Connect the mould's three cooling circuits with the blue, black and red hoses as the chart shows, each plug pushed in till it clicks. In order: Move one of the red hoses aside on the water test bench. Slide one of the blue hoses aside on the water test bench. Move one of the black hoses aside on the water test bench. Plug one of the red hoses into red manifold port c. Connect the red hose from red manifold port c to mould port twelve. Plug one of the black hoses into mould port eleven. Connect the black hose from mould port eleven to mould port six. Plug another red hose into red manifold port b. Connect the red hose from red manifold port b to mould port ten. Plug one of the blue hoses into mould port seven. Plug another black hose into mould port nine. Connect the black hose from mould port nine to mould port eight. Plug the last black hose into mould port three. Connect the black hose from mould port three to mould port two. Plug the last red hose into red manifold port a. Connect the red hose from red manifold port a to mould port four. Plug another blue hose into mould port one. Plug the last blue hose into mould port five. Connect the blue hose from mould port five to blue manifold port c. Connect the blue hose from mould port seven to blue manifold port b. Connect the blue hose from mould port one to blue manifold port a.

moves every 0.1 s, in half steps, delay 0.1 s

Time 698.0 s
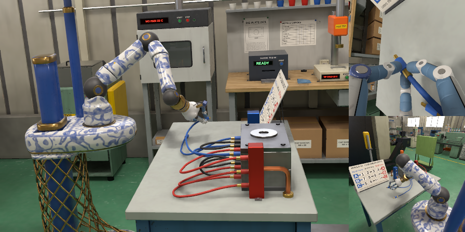C515 R524649782561562550451578462010t500482642i510503643m489503643e459551803

R507462475489534515500
R508474468488534516500
R510484461491534517500
R513492455492534515500m520493487
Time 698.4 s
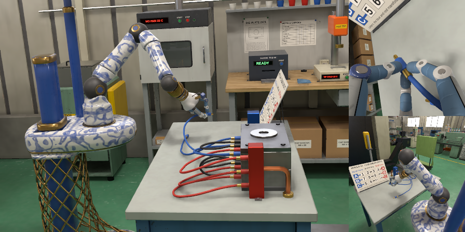C515 R526643775563572529434569471010t500482642i510503643m489504643e450544807

R515496451494536514500
R515498451495536513500e499508514
R513500450495536510500e505512514
R512500448497538508500i479494487e508512512
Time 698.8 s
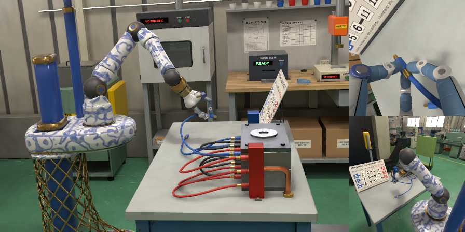C515 R529642764560579510422561489010t500482642i510503643m489504643e450545809

R514500447498538507500
R515500443499538501500m520494487
R515498437497538497500
R517498424496534490500i479494487e527524494
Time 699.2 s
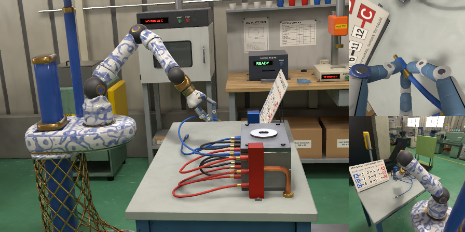C515 R532642751558581493420559511010t500482642i510503643m489504643e453548809

R522500415495526483500e536532489
R518504419493512474500t500506498e542538483
R516504428491498467500m521494487e546548479
R514502438489488464500e551556475
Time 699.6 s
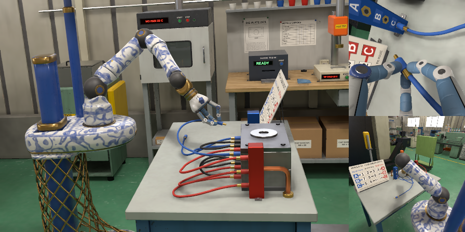C515 R536643734568571481432570521010t500482643i510503643m489504643e462556805

R516506447489484464500t500506497i479495486e552562468
R520514460490484466500e551566467
R524522473493486469500e545568467
R530530486495490474500
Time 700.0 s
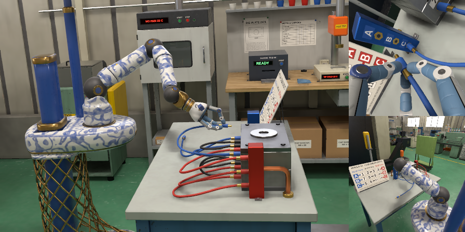C515 R541644723584552485449586510010t500483643i509503643m489504643e472570798

R533536491496492484500i480494487m522494486
R528532496498496491500
R523524498
R513514499
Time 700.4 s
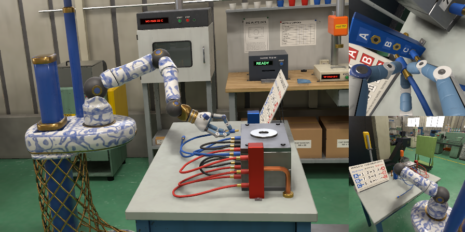C515 R548651722590543488458590506010t500483643i509503643m489504643e477578795

hold
hold
hold
R504498499500498503500
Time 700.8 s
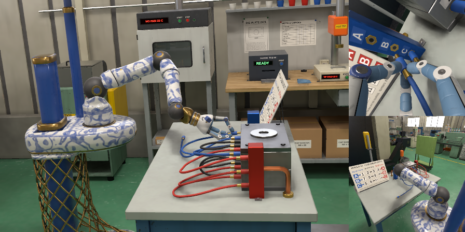C515 R549652722590542488458591506010t500483643i509503643m489504643e477579794

R509498498500498506500t500505498
R513498496501498507500
R514498495501496507500m523495485
R516498494501496507500
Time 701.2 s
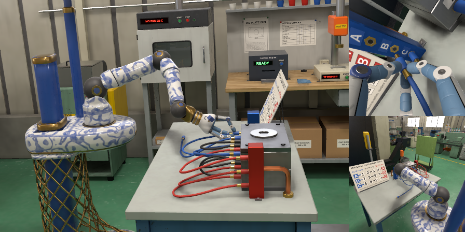C515 R551652721588546490454589506010t500482643i509503643m489504643e477578793

R514498495502498509500
R511498498501498507500e500498497
R509498498500498506500e501504501
R509500498
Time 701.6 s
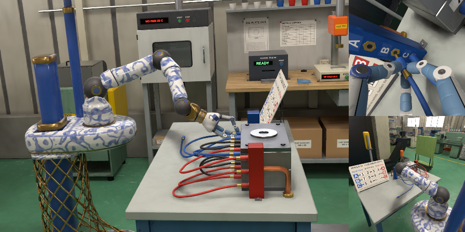C515 R554652720586551492449586506010t500482643i509503643m489504643e477578791

R510500499
R510500499
R510500499
R511498498
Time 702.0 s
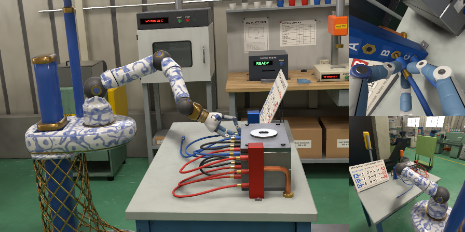C515 R556652720585551492449586506010t500482643i509503643m489504643e477578791

R510500499
R507500499
Ri479494487
hold
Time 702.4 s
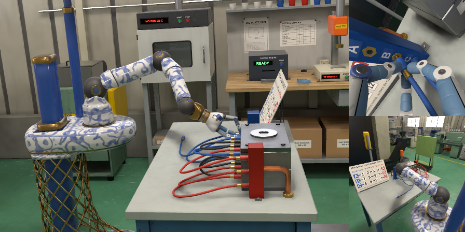C515 R557652720585551492449586506010t500483643i509504643m490505643e477579790

hold
R508500500t500506497i477492484m525492482
R513500499t500507497m526492482
R517500498i476492483m526492481
R517500498
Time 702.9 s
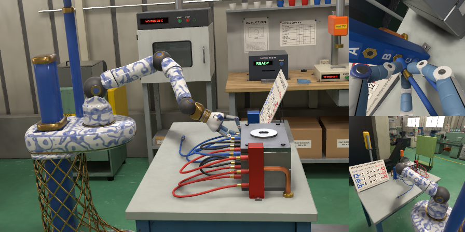C515 R558652719585552492449586506009t500483642i509504643m490505643e478579790

R518500499i477492484m525492482
R521502499
R524502500t500505498i478491485
R526502498t500508496i480488486m521488486
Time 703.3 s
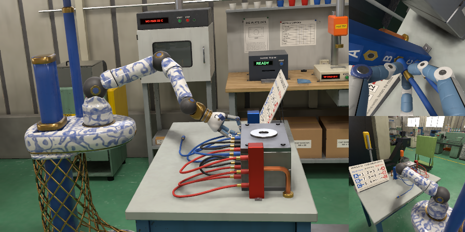C515 R559652719585552491449586506009t500485642i508506642m489507643e478579789

Rt500508496
hold
hold
R508502500t500506497i487492492m514493492
R501502501t500502499i495497497m506497497
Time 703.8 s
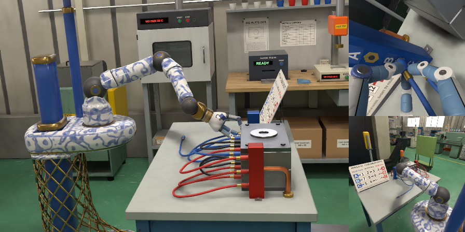C515 R560652719585552492449586506009t500485641i508506642m488506643e478579789

R501502501t500501500i499500500m501500500
Rt500501500
hold
R500498500
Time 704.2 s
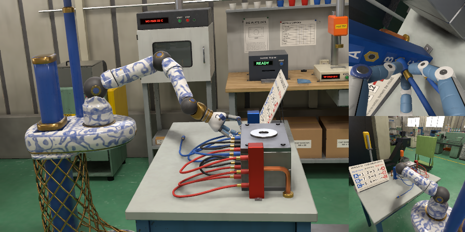C515 R560652719585551492449586506012t500484642i509506643m487506643e478579789

R493482501t500502499e497492508
R484464504t500499499i500500499m500501499
R463450513500498500500t500490501i510505500m492506500
R441446524497496503500t500486504i516509502m487508502
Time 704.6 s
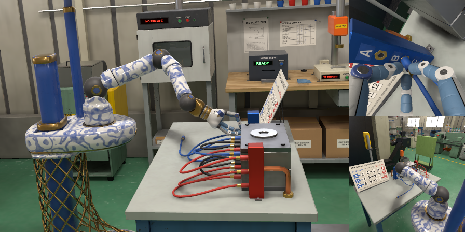C515 R556645720585551492449586505014t500482642i510507643m486507643e475573792

R422448536494484511500t500487504i516509503m487508503e465438532
R408450544489472518500i511506503e459436529
R406456551486464523500e455438525
R408464560485458528500t500498501i503501501e454444526
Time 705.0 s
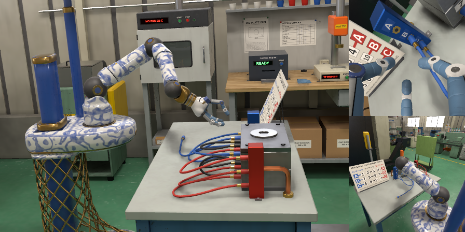C515 R537635730580560502440579488045t500470646i526516646m474515646e466559799

R418476573483454529500e456456535
R423488582482454528500e457466548
R431496585480458529500e455476558
R436498584479458530500m499501500e452486566
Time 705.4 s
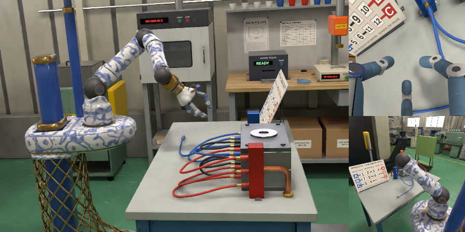C515 R519632747563576514435563458046t500468646i527516646m473515646e456551809

R437498582478458529500e449492569
R439500581479458530500e448496567
R440502580480458532500e452502560
R446510574483456529500e460508553
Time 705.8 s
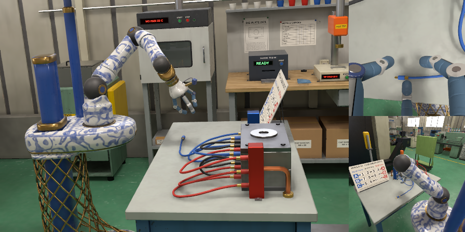C515 R505632765541590517441540429047t500468646i527516646m472516646e445550824

R456534559486454529500
R468560545489454529500
R482578528493456528500
R489584518495462524500e545548502
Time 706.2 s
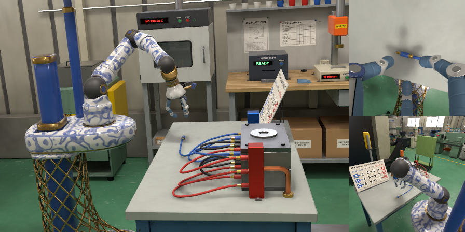C515 R497644775515597518462522410047t500468646i527516646m472516646e445556828

R491580514496474517500e538548506
R490566512498486510500e525536507
R491548508500494503500e515524505
R496534504500498500500
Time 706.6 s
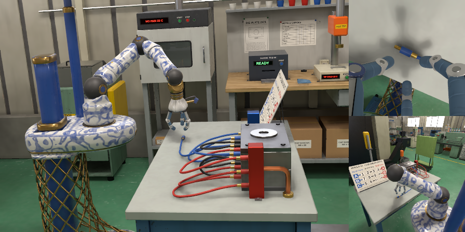C515 R495659778505598517473518405047t500468646i527516646m472516646e452564830

R497516503
R500504500
hold
hold
R504508502500494500500
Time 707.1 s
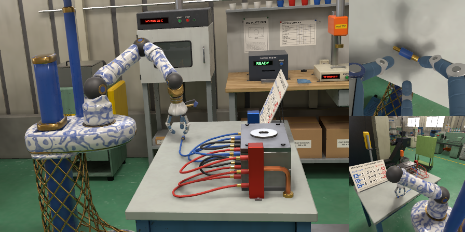C515 R495661778505598517473518405047t500468646i527516646m472516646e452565830

R508516500500488500500
R510524499499488499500
R510528499499488499500
R506524500500492500500
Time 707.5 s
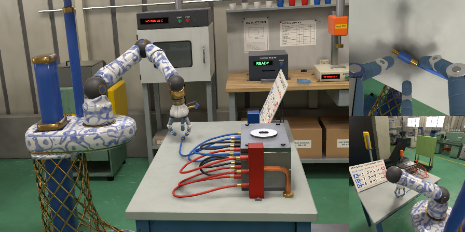C515 R496665778504598517481517403047t500468646i527516646m472516646e455568829

R503518500
R500508500
hold
hold
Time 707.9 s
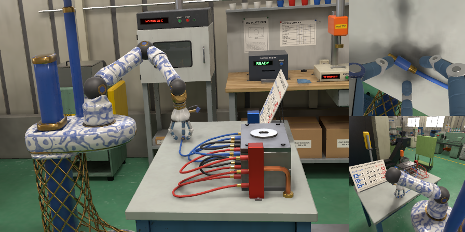C515 R497669778503598517483518403047t500468646i527516646m472516646e456569828

R499504499
R499508499
R499510499
R500510500
